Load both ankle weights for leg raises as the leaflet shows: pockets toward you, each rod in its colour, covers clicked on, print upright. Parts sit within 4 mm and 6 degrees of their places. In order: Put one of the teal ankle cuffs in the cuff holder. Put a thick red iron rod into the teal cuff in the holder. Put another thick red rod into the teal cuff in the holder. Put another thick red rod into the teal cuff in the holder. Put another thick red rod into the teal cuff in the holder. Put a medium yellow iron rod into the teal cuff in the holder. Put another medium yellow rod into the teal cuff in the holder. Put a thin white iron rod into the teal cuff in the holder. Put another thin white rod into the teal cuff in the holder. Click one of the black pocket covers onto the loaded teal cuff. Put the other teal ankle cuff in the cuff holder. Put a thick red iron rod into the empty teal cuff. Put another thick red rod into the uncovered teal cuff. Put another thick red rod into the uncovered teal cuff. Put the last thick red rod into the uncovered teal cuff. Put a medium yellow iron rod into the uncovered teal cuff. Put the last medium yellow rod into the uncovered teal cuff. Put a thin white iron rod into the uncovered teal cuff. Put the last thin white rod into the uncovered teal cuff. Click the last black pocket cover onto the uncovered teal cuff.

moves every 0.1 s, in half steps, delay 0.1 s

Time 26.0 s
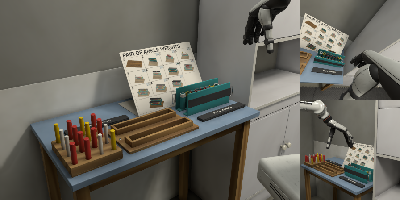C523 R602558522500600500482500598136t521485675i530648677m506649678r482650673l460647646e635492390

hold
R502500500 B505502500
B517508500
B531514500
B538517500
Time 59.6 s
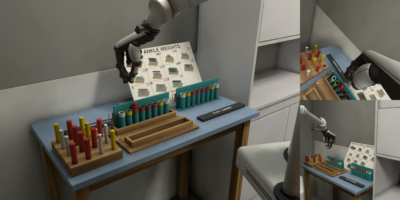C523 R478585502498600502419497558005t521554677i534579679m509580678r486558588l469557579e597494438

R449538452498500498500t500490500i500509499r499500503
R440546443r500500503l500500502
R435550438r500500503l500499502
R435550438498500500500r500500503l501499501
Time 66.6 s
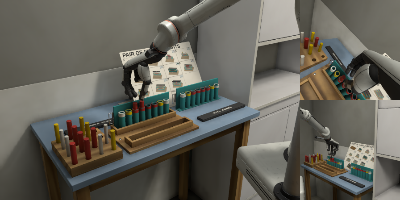C523 R485603511498600502418497557021t521545676i534588678m508587678r486559584l469557577e594495443

R416496449500496500500r500500505l500500504
R417496451500496500500r500500503
R417498451r500500503l501500502
R417498451498496502500r500499502l501500502
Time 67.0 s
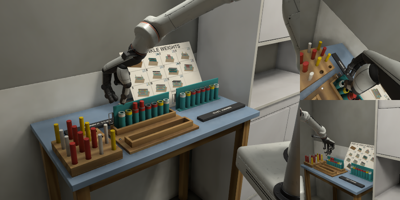C523 R466603500499600502416498555023t521545676i534589678m508589678r486558591l469556582e583499444

R417498451498496500500r500499502
R417498451
R417498451500496502500
R419500453
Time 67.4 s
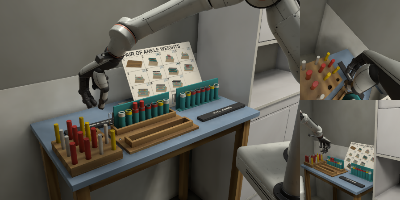C523 R445603488500600501415500553023t521545676i534589678m508589678r486557594l470556584e568508443

R424506456498496502500
R437522464
R453534471500498502500
R475540484
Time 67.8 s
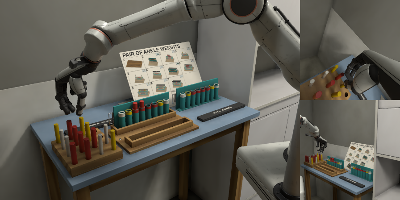C523 R431606480501600500414500551023t521545676i534589678m508589678r486557594l470556584e559515442

R495534497
R504518501
hold
hold
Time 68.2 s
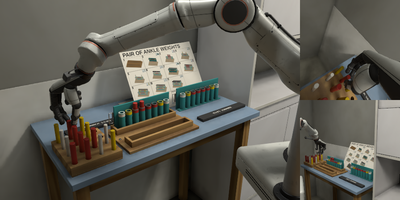C523 R427613478500600500414500551023t522545676i534589678m508589678r486557594l470556584e556519442

hold
R504500501t500502500i500497500m501497500
R504502501t500504500i500495500m501495500
R502502500i500494500m500495500
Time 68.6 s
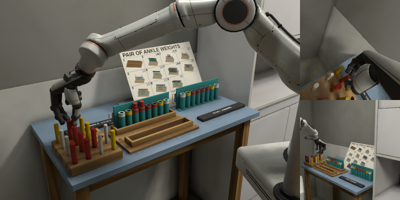C523 R428613478500600500414500551021t522545676i534587678m509587678r486557594l470556584e556519442

R502502500t500504500i500494500m500495500
Rt500503500i500494500m500495500
Rt500503501i499494500m500495500
Rt499500500i499498499m500499499
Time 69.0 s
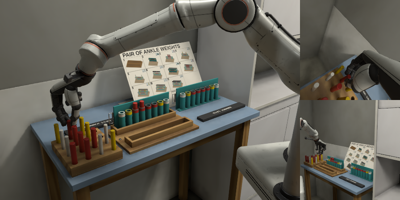C523 R428614478500600500414499551011t522549677i534581679m509581678r486557594l470556584e555519442

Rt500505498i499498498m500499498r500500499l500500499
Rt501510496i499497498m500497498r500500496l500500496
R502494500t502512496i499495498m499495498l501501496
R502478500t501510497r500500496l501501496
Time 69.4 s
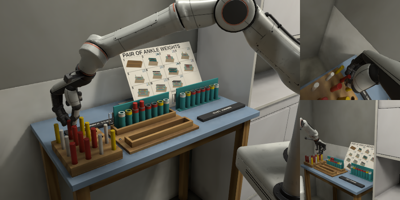C523 R428614478500600500414500551008t521551676i534580678m509580677r486557590l470556581e556519442

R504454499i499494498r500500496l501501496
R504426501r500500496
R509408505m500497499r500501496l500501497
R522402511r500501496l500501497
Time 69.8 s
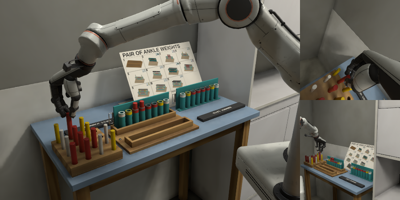C523 R428603478499600500414499551007t521551676i534580678m508579677r486557586l470557577e558517442

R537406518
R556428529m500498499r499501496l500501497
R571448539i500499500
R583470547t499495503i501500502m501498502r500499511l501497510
